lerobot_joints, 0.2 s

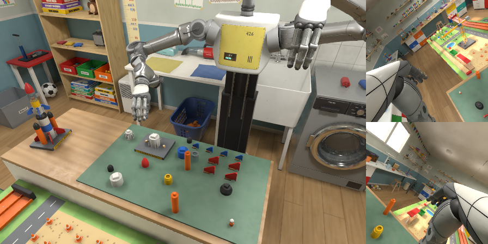R joints 25 70 -39 121 17 -30 60, 653 -277 266, 46 25 -85, 80 30 52, 104, tips 9 -10 133, 25 112 135, 6 113 135, -11 113 131. L joints 94 69 -51 110 83 -96 61, 631 237 596, 0 0 -100, -100 0 0, 104, tips 9 10 133, 25 -112 135, 6 -113 135, -11 -113 131. Torso joints 856. Base. Camera 1328 197 830, -74 -32 -59, -39 92 -1
{"right_j1.pos": 24.6, "right_j2.pos": 69.5, "right_j3.pos": -39.4, "right_j4.pos": 120.9, "right_j5.pos": 16.5, "right_j6.pos": -30.2, "right_j7.pos": 60.4, "right_grip.pos": 100, "right_thumb_x.pos": 8.8, "right_thumb_y.pos": -10.0, "right_thumb_z.pos": 133.0, "right_index_x.pos": 24.9, "right_index_y.pos": 112.3, "right_index_z.pos": 134.9, "right_middle_x.pos": 6.5, "right_middle_y.pos": 112.7, "right_middle_z.pos": 135.3, "right_ring_x.pos": -11.4, "right_ring_y.pos": 113.2, "right_ring_z.pos": 131.3, "left_j1.pos": 94.3, "left_j2.pos": 69.3, "left_j3.pos": -50.7, "left_j4.pos": 110.3, "left_j5.pos": 83.3, "left_j6.pos": -96.5, "left_j7.pos": 61.2, "left_grip.pos": 100, "left_thumb_x.pos": 8.8, "left_thumb_y.pos": 10.0, "left_thumb_z.pos": 133.1, "left_index_x.pos": 24.9, "left_index_y.pos": -112.4, "left_index_z.pos": 134.8, "left_middle_x.pos": 6.5, "left_middle_y.pos": -112.6, "left_middle_z.pos": 135.3, "left_ring_x.pos": -11.3, "left_ring_y.pos": -113.3, "left_ring_z.pos": 131.3, "t1.pos": 855.8, "forward.pos": 0.0, "left.pos": 0.0, "turn_left.pos": 0.0}

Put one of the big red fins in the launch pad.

{"right_j1.pos": 23.0, "right_j2.pos": 69.2, "right_j3.pos": -39.8, "right_j4.pos": 121.5, "right_j5.pos": 19.4, "right_j6.pos": -34.8, "right_j7.pos": 66.4, "right_grip.pos": 100, "right_thumb_x.pos": 8.8, "right_thumb_y.pos": -9.9, "right_thumb_z.pos": 133.1, "right_index_x.pos": 24.9, "right_index_y.pos": 112.2, "right_index_z.pos": 134.9, "right_middle_x.pos": 6.5, "right_middle_y.pos": 112.7, "right_middle_z.pos": 135.4, "right_ring_x.pos": -11.4, "right_ring_y.pos": 113.0, "right_ring_z.pos": 131.4, "left_j1.pos": 94.3, "left_j2.pos": 69.3, "left_j3.pos": -50.7, "left_j4.pos": 110.3, "left_j5.pos": 83.3, "left_j6.pos": -96.4, "left_j7.pos": 61.2, "left_grip.pos": 100, "left_thumb_x.pos": 8.8, "left_thumb_y.pos": 10.0, "left_thumb_z.pos": 133.1, "left_index_x.pos": 24.9, "left_index_y.pos": -112.5, "left_index_z.pos": 134.8, "left_middle_x.pos": 6.5, "left_middle_y.pos": -112.6, "left_middle_z.pos": 135.3, "left_ring_x.pos": -11.3, "left_ring_y.pos": -113.3, "left_ring_z.pos": 131.3, "t1.pos": 856.1, "forward.pos": 0.1, "left.pos": 0.0, "turn_left.pos": 0.0}
